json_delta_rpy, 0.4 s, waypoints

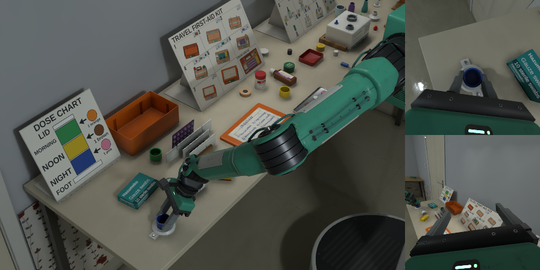R 501 -160 482, 66 75 -7, 73 -60 33, 110. L 420 751 31, 23 50 -83, 91 -42 0, 41. Base. Camera -461 1435 1319, 54 -53 -65, -70 -71 -1

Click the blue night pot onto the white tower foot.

{"right": {"position": {"x": 0.2, "y": 0.3, "z": 0.1}, "rotation": {"roll": 0.0, "pitch": -0.1, "yaw": 0.0}}, "left": {"position": {"x": 0.1, "y": -0.4, "z": -0.4}, "rotation": {"roll": 0.0, "pitch": 0.1, "yaw": 0.0}, "grip": 0.28}}
